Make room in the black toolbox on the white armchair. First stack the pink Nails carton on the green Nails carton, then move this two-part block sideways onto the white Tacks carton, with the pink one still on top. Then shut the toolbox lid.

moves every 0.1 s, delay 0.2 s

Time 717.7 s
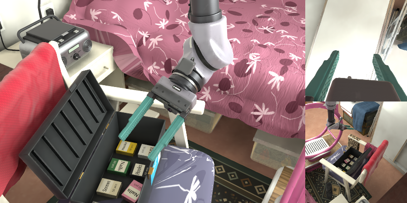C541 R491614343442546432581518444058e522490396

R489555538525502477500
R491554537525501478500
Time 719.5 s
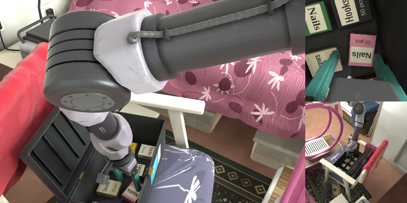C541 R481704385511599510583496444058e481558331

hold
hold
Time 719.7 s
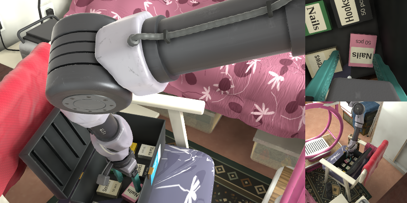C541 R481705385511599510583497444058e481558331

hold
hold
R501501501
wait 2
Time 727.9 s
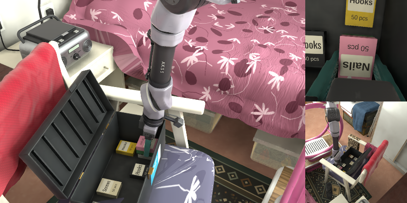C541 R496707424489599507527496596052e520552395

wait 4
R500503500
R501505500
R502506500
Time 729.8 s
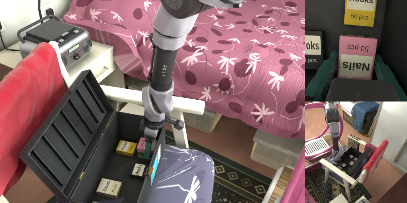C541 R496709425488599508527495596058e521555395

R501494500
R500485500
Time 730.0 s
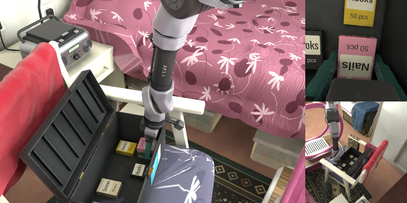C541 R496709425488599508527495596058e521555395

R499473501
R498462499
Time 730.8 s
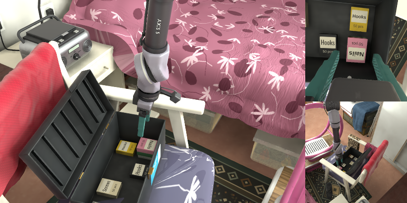C541 R491677423488599508527496596058e518524399

R465451498499499502500
R462453497499500502500
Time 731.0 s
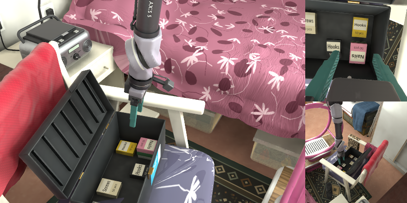C541 R485666423487599508527496596058e514514396

R461455498499500502500
R460457500499499502500e478473468
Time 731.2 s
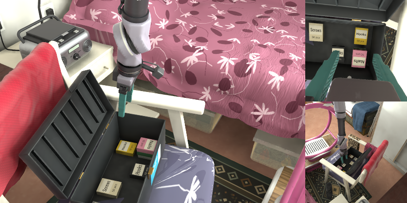C541 R476655422485599507526497596058e510505391

R459462500499499502500
R458467501499500502500
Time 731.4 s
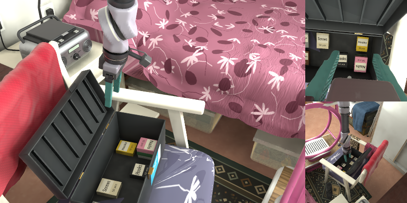C541 R467645422483598506526498596058e506497385

R459476503
R462486504500500501500
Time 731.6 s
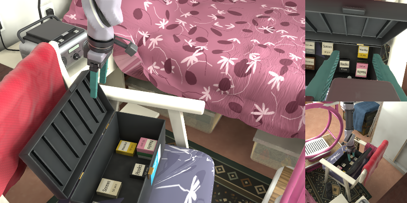C541 R458637422482598506526499597058e501493378

R471496504
R483501504
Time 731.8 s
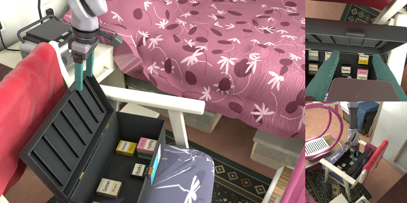C541 R449632423481598505526500597058e497493373

R493503502
hold
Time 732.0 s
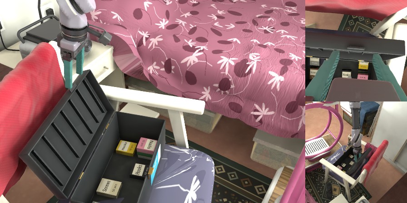C541 R443631424481598505526500597058e494495370

R501500501
hold
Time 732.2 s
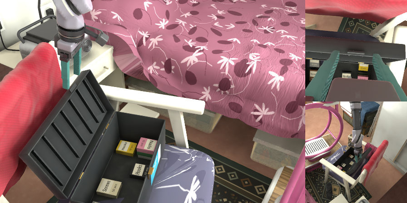C541 R442632424481598505526500597058e493497370

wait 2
R500505501500500500494
R500511501
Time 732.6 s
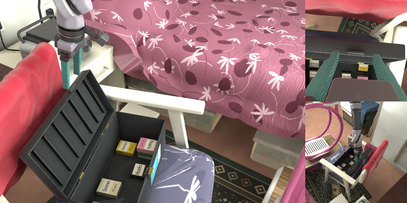C541 R442632424481598506526500597058e493497370

R500514500
R499514500
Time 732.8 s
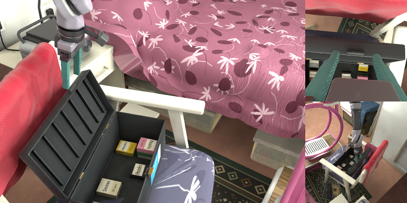C541 R442633424481598506526500597058e493498370

R499510500
R501506500500500501480
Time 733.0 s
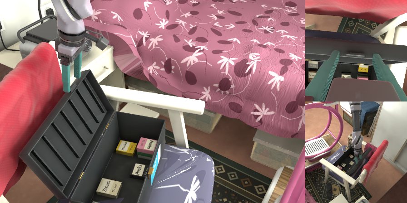C541 R441636424481598505526500597056e493501371

hold
hold
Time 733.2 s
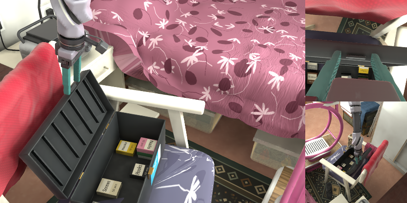C541 R441638424481598505526500597052e493503371

hold
R507499499500499501495
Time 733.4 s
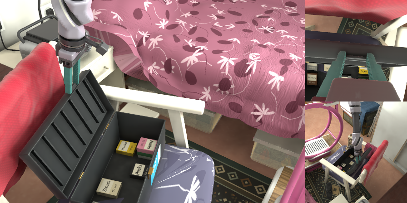C541 R441638424480598506526500597036e493503371

R513497497500499502500
R520495496500500503500
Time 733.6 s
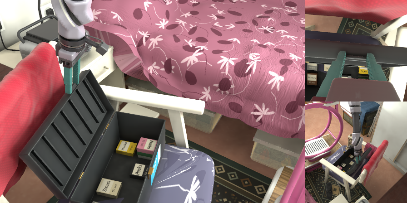C541 R441638424480598506526500597036e493503371

R524495495500500503500
R526496495500500503500
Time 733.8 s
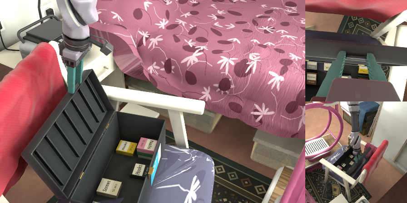C541 R444637424478597506526499597036e495500373

R526498494500500503500
R527499494500500504500
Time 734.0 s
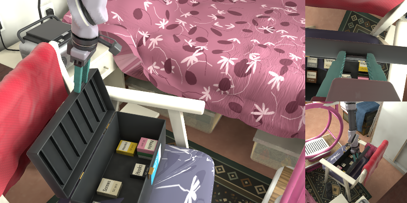C541 R449636422475597507525499597036e499495377

R527501494500500504500
R527502494500500504500
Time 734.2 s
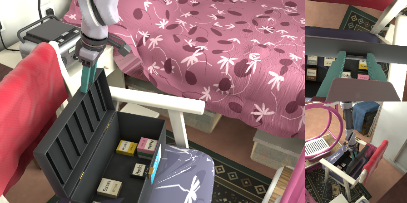C541 R454635421472596508525499597036e505491382

R528504493500500504500
R530507493500500504500
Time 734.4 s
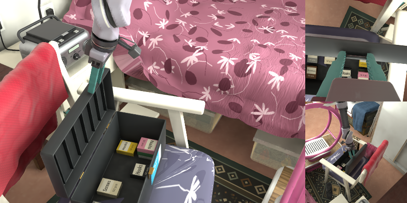C541 R460635420469595509525499597036e513488389

R533509492500500505500
R535513491501500506500
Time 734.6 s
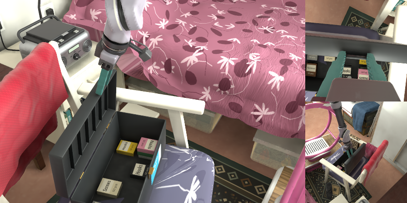C541 R465635418466594510525499597036e523488396

R536516492501500507500e571533537
R537522491501500508500e575543533
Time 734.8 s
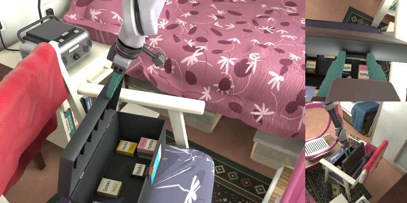C541 R473637416463592511525499597036e535490404

R538526491501500508500e576550526
R535529492501500508500
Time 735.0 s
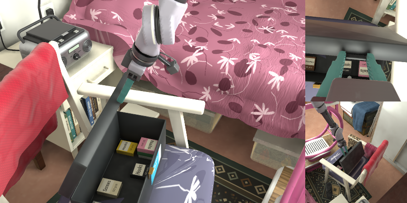C541 R481640414458590512526499597036e551496412

R532533492501500509500
R528536493501500509500
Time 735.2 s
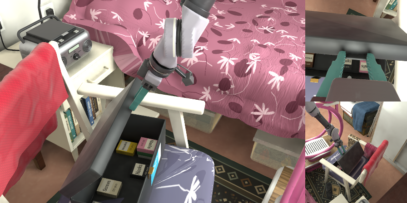C541 R489646412453587513526499597036e567507417

R525537493501500508500
R520536495501500507500e548554488
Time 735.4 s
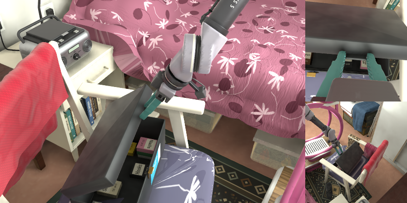C541 R495653410447584515526499597036e582520419

R515533496500500506500e538547486
R511526497500500504500e521531489
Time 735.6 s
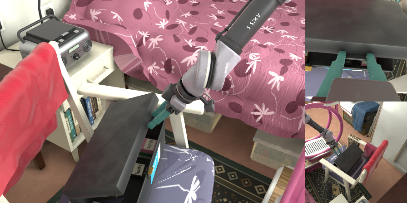C541 R500661409443580516526499597036e594534418

R508521498e506517495
R506517499e498508498
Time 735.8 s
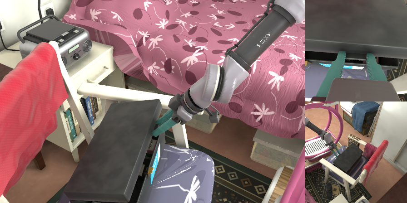C541 R502668408439578517526499597036e604545414

R504514499e494504500
R503511499e493501501
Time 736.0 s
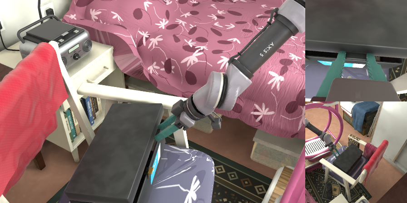C541 R504672408438577517526499597036e606550412

R502509500e492499502
R502507500e491497503
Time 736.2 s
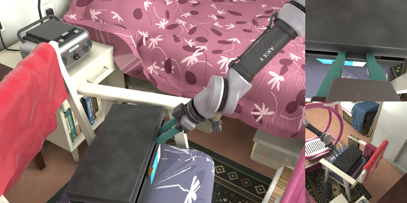C541 R504674408438577517526500597036e606552412

R502505500e491496503
R501504500e491495503
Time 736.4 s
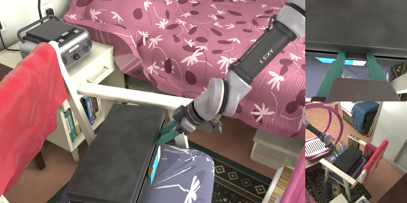C541 R505676408438577517526500597036e605553412

R501504500e491495503
R501504500e491495503
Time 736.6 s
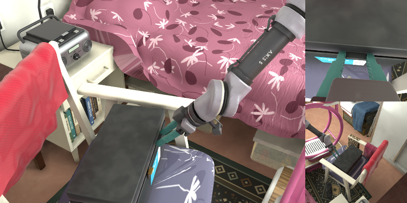C541 R505677408438577517526500597036e604553412

R501504500500500500500e491496503
R501504500e491496503
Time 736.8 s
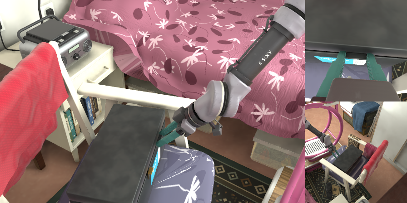C541 R505677408439577517526500597036e602553412

R501504500e491495503
R501504500e491495503
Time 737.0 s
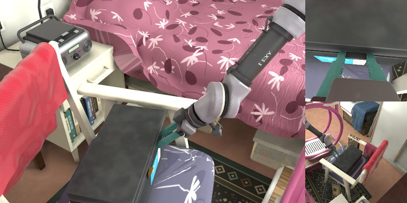C541 R505678408438577517526500597036e601553413

R501504500e491496503
R501504500e491496503
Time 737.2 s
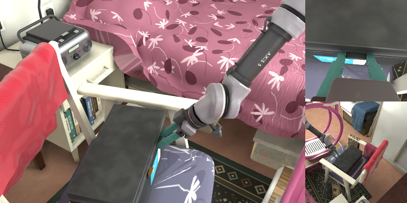C541 R505679408438577517526500597036e600552413

R501504500e491495503
Re493496502
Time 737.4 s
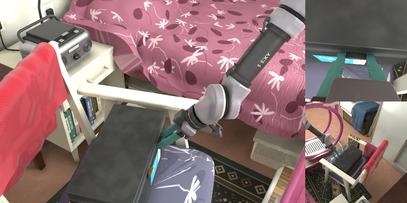C541 R505679408438577517526500597036e599552413

hold
hold
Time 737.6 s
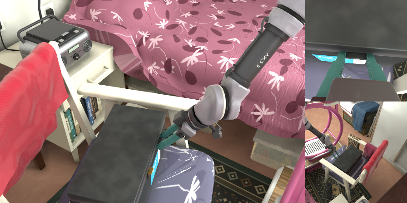C541 R505680408438577517526500597036e597552414

R501501500500499500510
hold
hold
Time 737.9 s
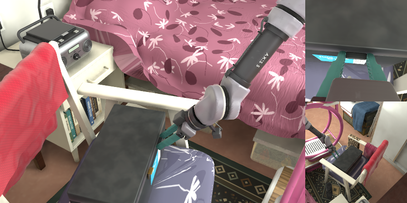C541 R505680408438577517526500597036e597552414

hold
hold
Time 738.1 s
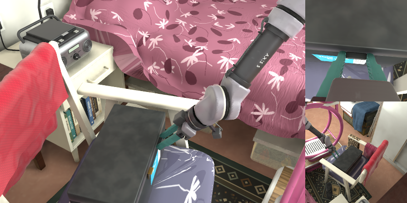C541 R505680408438577517526500597036e597552414

hold
R503498500500500500534e496493503
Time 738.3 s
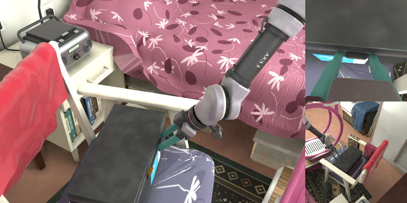C541 R505680407438577516525500597046e597552414

R507493499e495485505
R510483498e499477506
